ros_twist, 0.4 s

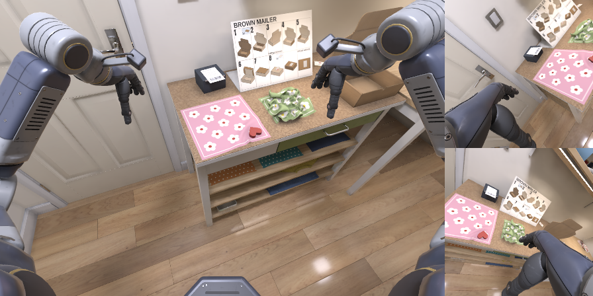R 534 -257 1088, 0 0 -100, 100 0 0, 96, tips 15 -12 123, 21 106 124, 4 106 125, -13 107 122, -28 104 102. L 543 235 1060, 0 0 -100, -100 0 0, 96, tips 15 12 123, 21 -106 124, 4 -106 125, -13 -107 122, -28 -104 102. Base. Head 0 51. Camera 109 0 1413, 63 0 -78, 0 -100 0

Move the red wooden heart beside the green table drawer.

right_twist: {linear: {x: -0.001, y: -0.001, z: 0.000}, angular: {x: 0.00, y: 0.00, z: 0.00}}
right_gripper: {position: 0.096}
right_thumb: {thumb_x: 0.000, thumb_y: 0.000, thumb_z: 0.000}
right_index: {index_x: 0.000, index_y: 0.000, index_z: 0.000}
right_middle: {middle_x: 0.000, middle_y: 0.000, middle_z: 0.000}
right_ring: {ring_x: 0.000, ring_y: 0.000, ring_z: 0.000}
right_little: {little_x: 0.000, little_y: 0.000, little_z: 0.000}
left_twist: {linear: {x: -0.001, y: -0.001, z: 0.000}, angular: {x: 0.00, y: 0.00, z: 0.00}}
left_gripper: {position: 0.096}
left_thumb: {thumb_x: 0.000, thumb_y: 0.000, thumb_z: 0.000}
left_index: {index_x: 0.000, index_y: 0.000, index_z: 0.000}
left_middle: {middle_x: 0.000, middle_y: 0.000, middle_z: 0.000}
left_ring: {ring_x: 0.000, ring_y: 0.000, ring_z: 0.000}
left_little: {little_x: 0.000, little_y: 0.000, little_z: 0.000}
cmd_vel: {linear: {x: 0.114, y: -0.289}, angular: {z: 0.546}}
head: {pan: 0.00, tilt: 0.00}
